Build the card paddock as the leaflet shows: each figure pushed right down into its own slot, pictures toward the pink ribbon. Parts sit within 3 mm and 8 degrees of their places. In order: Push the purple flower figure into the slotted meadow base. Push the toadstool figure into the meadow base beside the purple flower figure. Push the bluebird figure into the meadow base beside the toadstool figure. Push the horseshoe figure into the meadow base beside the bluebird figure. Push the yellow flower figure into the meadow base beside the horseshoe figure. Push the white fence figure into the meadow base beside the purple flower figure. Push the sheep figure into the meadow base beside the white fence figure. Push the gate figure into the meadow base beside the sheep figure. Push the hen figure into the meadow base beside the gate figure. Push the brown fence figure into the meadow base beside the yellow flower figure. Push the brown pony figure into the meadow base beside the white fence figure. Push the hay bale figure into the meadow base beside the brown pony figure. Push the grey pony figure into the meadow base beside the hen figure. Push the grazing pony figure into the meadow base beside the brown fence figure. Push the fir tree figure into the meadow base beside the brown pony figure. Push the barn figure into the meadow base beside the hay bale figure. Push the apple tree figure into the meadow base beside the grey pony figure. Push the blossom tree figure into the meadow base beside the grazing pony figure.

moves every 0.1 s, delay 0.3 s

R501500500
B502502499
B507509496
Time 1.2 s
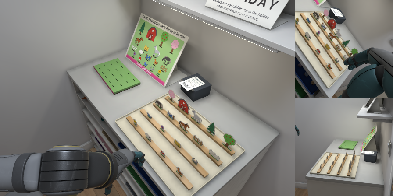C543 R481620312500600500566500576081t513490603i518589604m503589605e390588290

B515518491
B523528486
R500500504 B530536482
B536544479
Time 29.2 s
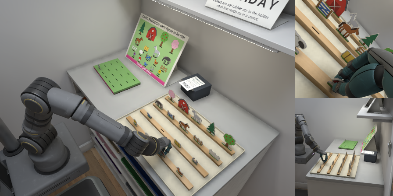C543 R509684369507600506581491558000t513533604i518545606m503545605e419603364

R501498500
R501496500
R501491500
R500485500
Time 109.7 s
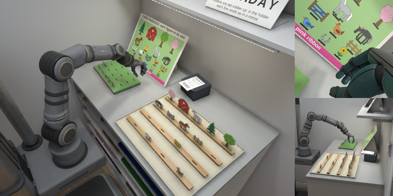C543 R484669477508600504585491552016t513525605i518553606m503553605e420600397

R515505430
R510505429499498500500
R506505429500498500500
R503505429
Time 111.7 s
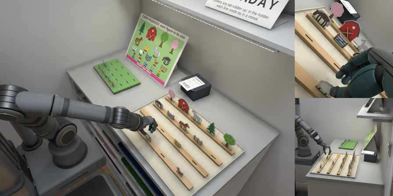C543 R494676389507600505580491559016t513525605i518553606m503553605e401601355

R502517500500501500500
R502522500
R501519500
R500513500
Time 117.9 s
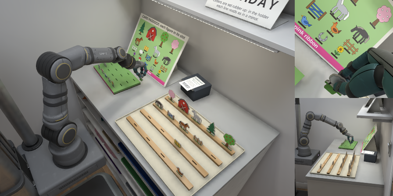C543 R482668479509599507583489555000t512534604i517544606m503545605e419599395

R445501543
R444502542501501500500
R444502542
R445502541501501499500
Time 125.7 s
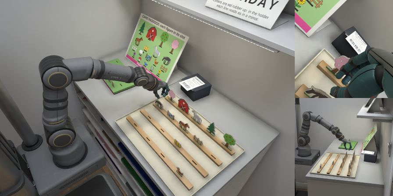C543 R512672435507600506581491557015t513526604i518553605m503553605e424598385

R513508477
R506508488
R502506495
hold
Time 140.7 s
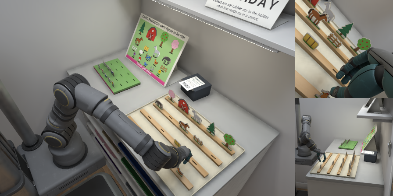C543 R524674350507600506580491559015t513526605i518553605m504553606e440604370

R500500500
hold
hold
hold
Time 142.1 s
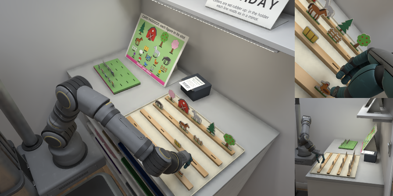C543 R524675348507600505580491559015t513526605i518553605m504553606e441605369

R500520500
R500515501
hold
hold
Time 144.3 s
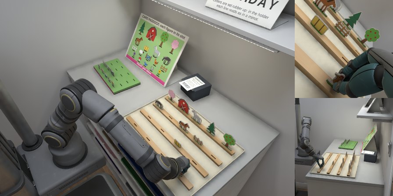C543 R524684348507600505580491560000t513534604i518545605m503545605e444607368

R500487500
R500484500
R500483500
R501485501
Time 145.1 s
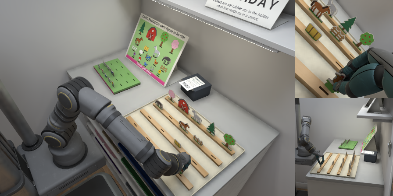C543 R524678348507600505580491560000t513534604i518545605m503545605e442606369

hold
R501495507
R500489514
R500485528
R500485540t501513495i499492497
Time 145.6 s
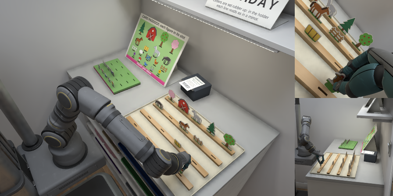C543 R524677348507600505580491560000t513534604i518545605m503545605e441605369

R500485553
R500484561
R499483565
R499484566
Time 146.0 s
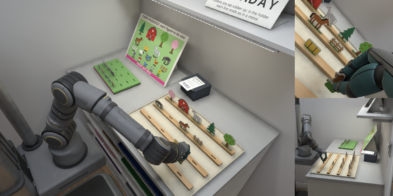C543 R524673358507600505580491560000t513534604i517545605m503545605e438603372

R499486567
R499488567
R498491568
R497493567
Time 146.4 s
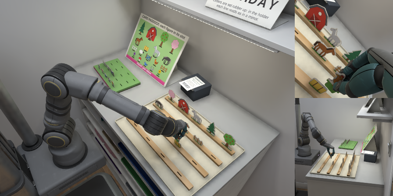C543 R523667382507600505580491560000t513534604i517546605m503544605e428599378

R494497567
R491500567
R486503566t500513495
R483504565
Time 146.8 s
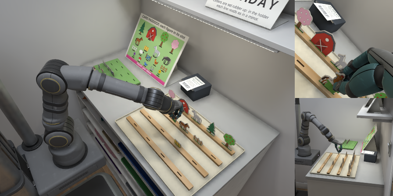C543 R522664402507600505580491560000t513534604i517546605m503544605e425598380

R478506564
R475507562
R470507560500500499500
R467506558
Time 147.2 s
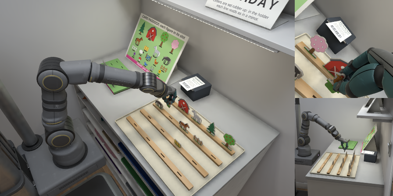C543 R517665424507600505580491560000t512534604i517546605m503544605e423598383

R463507556
R460507554500500500500
R457508551
R454507548
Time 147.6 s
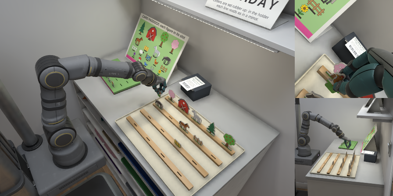C543 R504668447508600505580491560000t512534604i517546605m503544605e420597386

R451507546
R449507543
R448508542
R448508541
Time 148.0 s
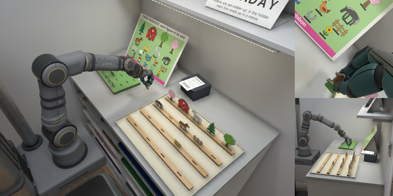C543 R491670461508600504580491560000t512534604i517546605m503544605e418597388

R448508541
R448508541
R449508540
R452507538
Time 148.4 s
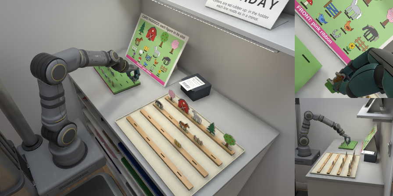C543 R470673477508600504580491560000t512534604i517546605m503544605e416598392

R459507532
R467507525
R479507515
R489507508500500500500
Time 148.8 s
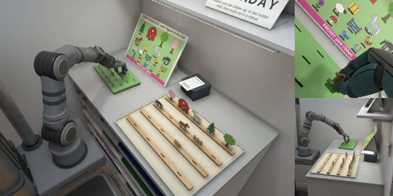C543 R455676489508600504580491560000t512534604i517546605m503544605e416599398

hold
R500503501t499513495i500491496
hold
hold
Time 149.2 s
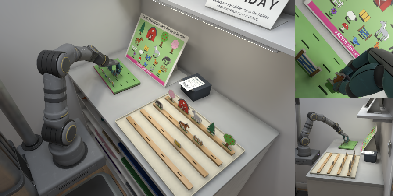C543 R447678494508600504580491560000t512534604i517546605m503544605e415601403

hold
hold
hold
R501499499
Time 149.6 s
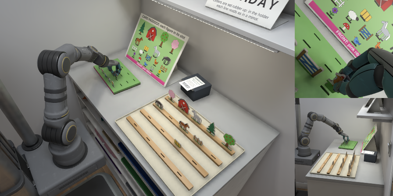C543 R447679494508600504580491560000t512534604i517545605m503545605e415601403

R501499498
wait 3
R501500500499501500500
R501502500
R501505500499502500500
R501507500
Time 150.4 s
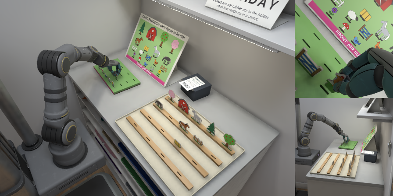C543 R447678494508600504580491560000t512534604i517545605m503545605e415601403

R501507500
R501507500500501500500
R501507499
R501507499
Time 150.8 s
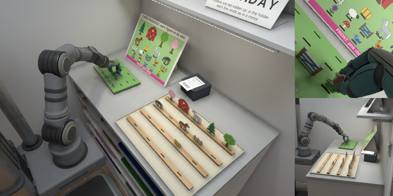C543 R448680494508600503581491558000t512534604i517545605m503545605e415602405

R501507499
R501507500
R501506500
hold
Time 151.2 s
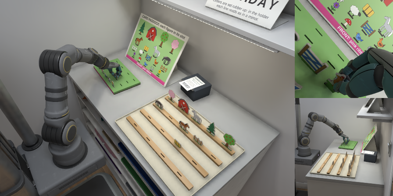C543 R448682494508600503581491558000t512534604i517545605m503545605e415602405

R500501499
hold
hold
hold
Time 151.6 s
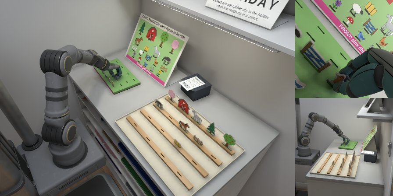C543 R448684494508600503581491558000t512534604i517545605m503545605e415603406

Rt500507498i500496499m500497499
Rt500501500i500499500m500499500
Rt500499500i500501500m500501500
Rt500499500i500501500m500502500
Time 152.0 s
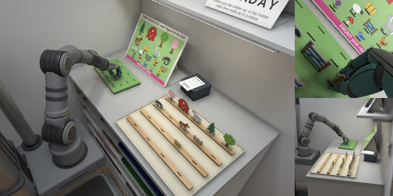C543 R448684494508600503581491558000t512534604i517545605m503545606e415603406

Rt500498499i500502499m500502499
Rt500498500i500503500m500503500
Rt500493500i500507500m500507500
hold
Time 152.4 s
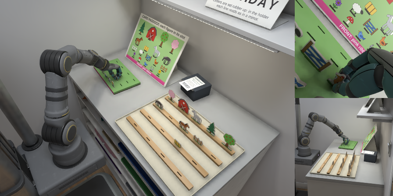C543 R447685494508600503581491558002t512532605i517547605m503546606e415603406

Rt501496500i500503500
Rm500501500
R501497500
R501492500
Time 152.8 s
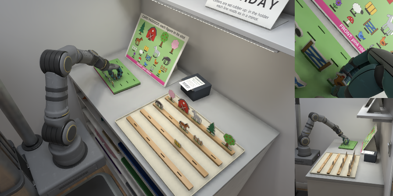C543 R447685494508600503581491558014t512526605i517553605m503553606e415603406

R501485499
R501477499
R505473497
R513474494
R526478487
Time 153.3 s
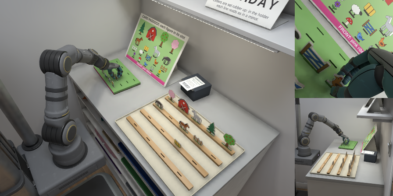C543 R448683494508600503581491558015t513526605i517553605m503553606e415602406

R541484479
R554489473
R561491469
R564492467
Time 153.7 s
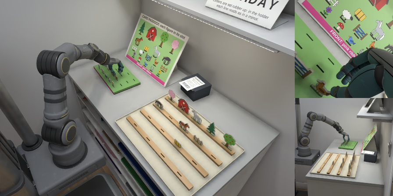C543 R452673492508600503581491558015t513526605i517553605m503553606e416600400

R565491466
R564492465500499500500
R563492464
R562492462501499500500
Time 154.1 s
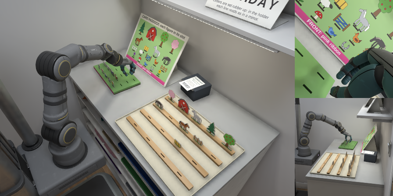C543 R470671483508600503581492558015t513526605i517553605m503553606e418599396

R560492460
R558492456
R555493453500500500500
R552493449
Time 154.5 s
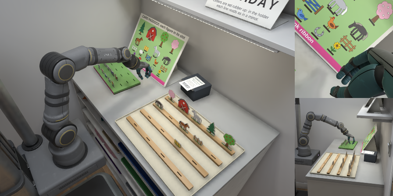C543 R491668472508600503581492558015t513526605i517553605m503553606e422599394

R548494446
R544495442
R541497440
R538498438
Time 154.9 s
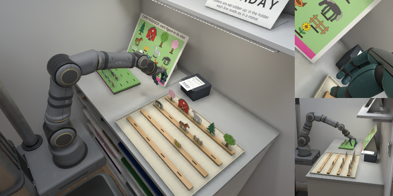C543 R511666457507600504581492558015t513526605i517553605m503553606e428600391

R533499436500499500500
R530500434
R527501433
R526504432501500500500
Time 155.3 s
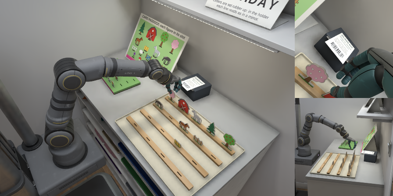C543 R525664438507600504581492558015t513526605i517553605m503553606e433601386

R524507432
R523510433
R523512434
R521516440
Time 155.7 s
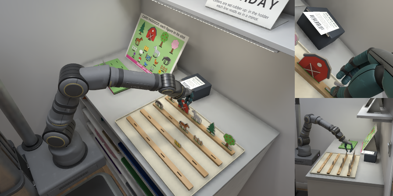C543 R537665413507600505580491559015t513526605i517553605m503553606e440604378

R517520451
R511523467
R506522482500500500500
R502517493
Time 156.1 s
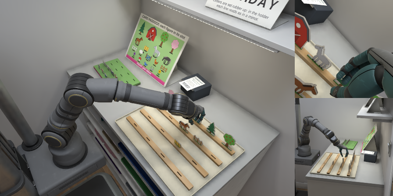C543 R544669393507600505580491559015t513526605i517553605m503553606e445607373

hold
R500504501
hold
hold
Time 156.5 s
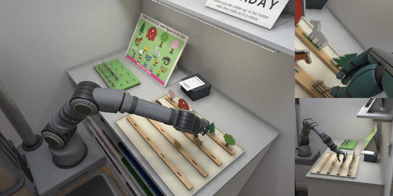C543 R547676385507600505580491559015t513526605i517553605m503553606e449611369

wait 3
R500500501
hold
hold
R500509500
R500517500
R500522500
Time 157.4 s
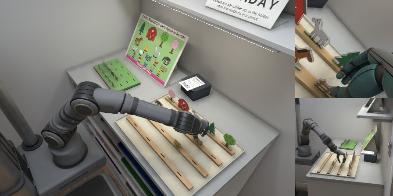C543 R547677385507600505580491559015t513526605i517553605m503553606e449611369

R500519501
R500512501
hold
R500501500
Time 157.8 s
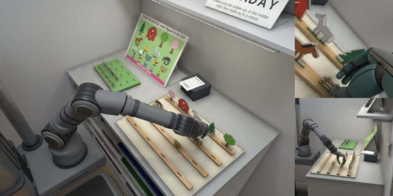C543 R547681385507600505580491559015t513526605i517553605m503553606e450612368

hold
hold
Rt500503500i500498501m500496500
Rt500506500i500496501m500494500
Ri500495500m500494500
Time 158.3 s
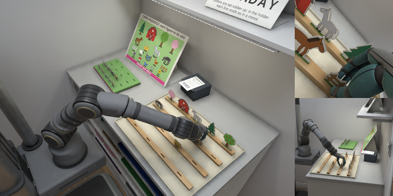C543 R547684385507600505580491559015t513526605i517553605m503553606e451612368

Rt500505500i500493500m500494500
Rt500505500i500493500m500494500
Rt500505500i500494499m500495499
Rt500503499m501498499
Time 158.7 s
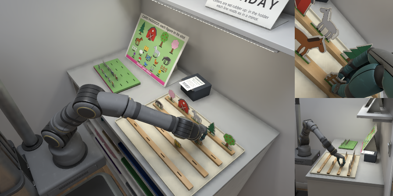C543 R547684385507600505580491559005t513531605i517549606m503547606e451612368

Rt501509496i500494497m501497497
Rt502514494i500492496m501496497
Rt502514494i499492496m500495497
hold
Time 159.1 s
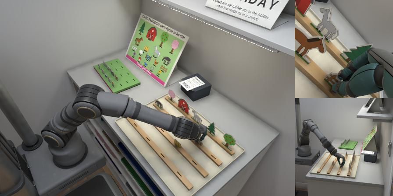C543 R547684385507600505580491559000t513532605i517544606m503545606e451612368

Rt501513495
Ri500491497
hold
hold
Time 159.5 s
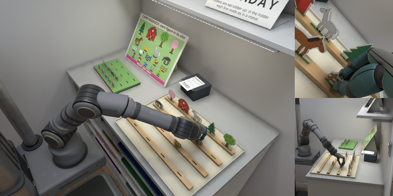C543 R547684385507600505580491559000t513534604i517545605m503545605e451612368

hold
hold
R500497500
R500494500
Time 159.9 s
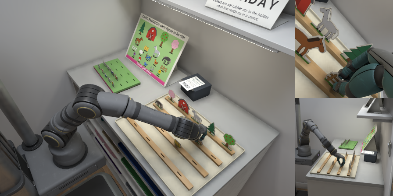C543 R547684385507600505580491559000t513534604i518544606m503545605e451612368

R500488500
R501483500
R501483500
R500485500
hold
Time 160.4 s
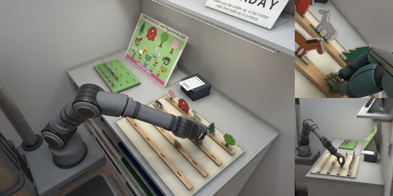C543 R547683385507600505580491559000t513534604i518544606m503545605e451612368

hold
hold
hold
R500490501
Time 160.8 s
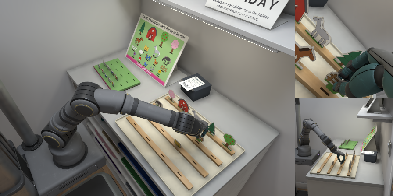C543 R547677385507600505580491559000t513534604i518544606m503545605e449611369

R500480502
R498467511
R496463522
R493462539500501500500
R490468552
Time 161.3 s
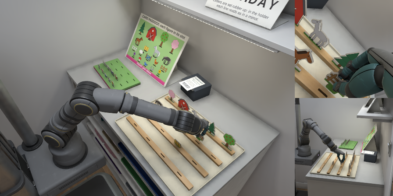C543 R547674385507600505580491559000t513534604i518544606m503545605e448610370

R488478563
R487487568
R486495570
R485498570500501500500
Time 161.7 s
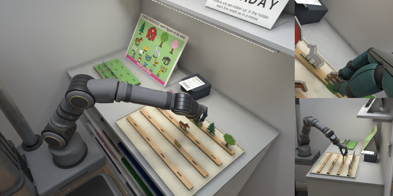C543 R545663395507600505581491558000t513534604i519544606m503545605e444607374

R483500569
R480499568
R476500566501501500500
R471500565t503513495i498491496
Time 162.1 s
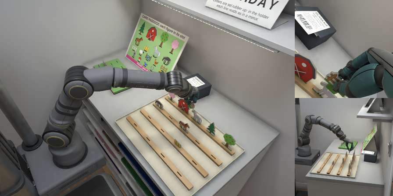C543 R539660418507600505581491558000t513534604i519544606m503545605e441604382

R465501561
R459502558
R454503552
R449505548500501500500
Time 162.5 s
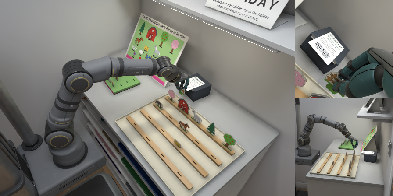C543 R531660441507600505582491557000t513534604i518544606m503545605e438604389

R445506542
R441508537
R438509531
R436509527
